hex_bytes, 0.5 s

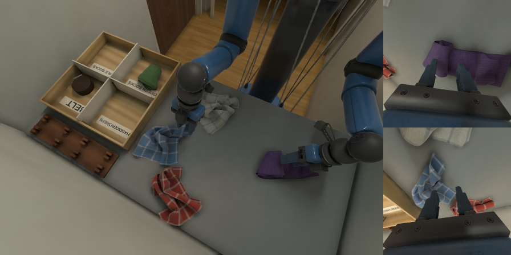R -46 615 252, -13 97 -20, 82 -1 -57, 39. L 311 668 140, -42 91 5, 90 43 -10, 44. Base. Camera 731, -4 93 37, 100 4 0

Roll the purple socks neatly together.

8008008008008008009708017B27826FE80883E883800800800
